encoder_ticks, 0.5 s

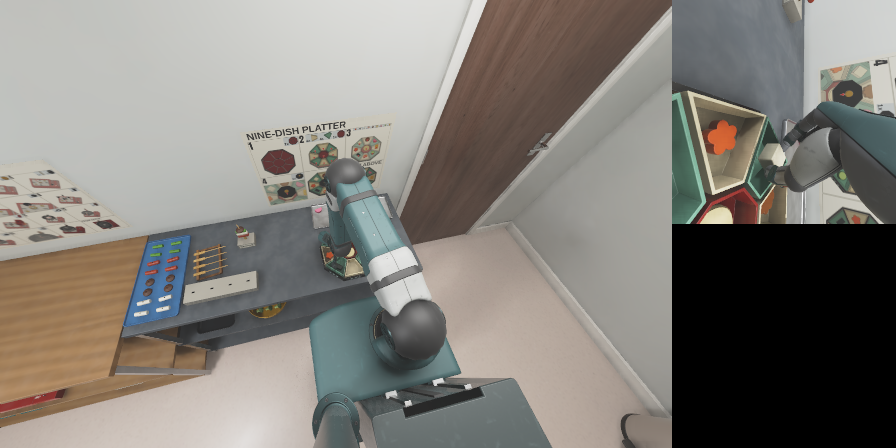R joints -10 71 114 -51 -47, 542 70 60, 37 -38 -85, 70 72 -2, 12, tips 16 28 124, 15 68 125, 7 44 67. Torso joints 865. Base. Camera 10 159 985, 55 -11 -83, -20 -98 0
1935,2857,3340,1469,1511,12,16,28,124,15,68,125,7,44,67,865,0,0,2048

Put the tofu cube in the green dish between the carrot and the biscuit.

1936,2857,3341,1468,1511,18,16,24,124,15,71,125,7,44,67,865,0,0,2048
